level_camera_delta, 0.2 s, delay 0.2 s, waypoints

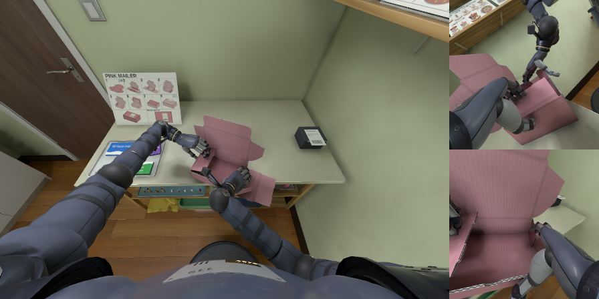R 22 628 319, -19 89 41, 79 -10 60, 96, tips 15 -36 106, 21 130 107, 4 131 108, -12 131 104, -31 125 83. L -114 586 414, 49 85 -19, -79 53 30, 54, tips 15 -12 124, 21 -81 126, 4 -82 125, -12 -82 122, -27 -84 109. Base. Head 0 52. Camera 1450, 0 79 62, 100 0 0

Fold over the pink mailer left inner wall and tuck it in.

R500500501500501500500t500500500i495501498m503496502r500501500l500500500 L499500501500499499501t500500500i500499500m500499500r500500500l500500500 B500500500 E496498
